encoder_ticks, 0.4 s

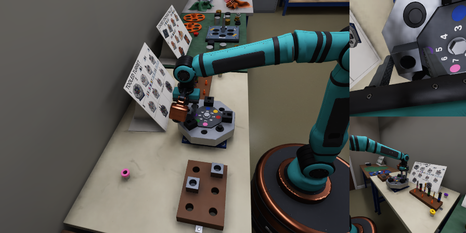R joints 0 3 102 0 75 -88, 685 1 908, 0 0 -100, -100 4 0, 58. Camera 557 710 1573, 19 -70 -69, -98 -19 -7
2046,2085,3204,2046,2899,1051,58

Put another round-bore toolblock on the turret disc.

2046,2084,3196,2046,2908,1051,55
